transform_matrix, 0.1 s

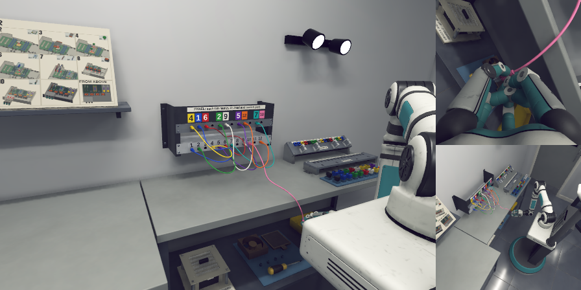R 457 -125 779, 86 39 -34, 40 -92 -4, 7, tips 0 -8 144, -14 4 114, 5 10 148, -9 13 151, 21 7 89. Base. Camera -106 509 1308, 88 -40 -27, -41 -91 2
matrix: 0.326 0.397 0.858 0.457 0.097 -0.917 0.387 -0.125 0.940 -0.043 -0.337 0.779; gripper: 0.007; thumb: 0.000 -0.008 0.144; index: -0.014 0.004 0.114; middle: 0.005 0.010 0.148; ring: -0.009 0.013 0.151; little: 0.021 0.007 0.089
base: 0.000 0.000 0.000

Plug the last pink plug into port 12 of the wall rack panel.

matrix: 0.326 0.397 0.858 0.457 0.097 -0.917 0.387 -0.125 0.940 -0.043 -0.337 0.778; gripper: 0.000; thumb: 0.000 0.002 0.138; index: -0.019 0.006 0.107; middle: -0.002 -0.003 0.140; ring: -0.005 0.006 0.147; little: 0.020 0.006 0.093
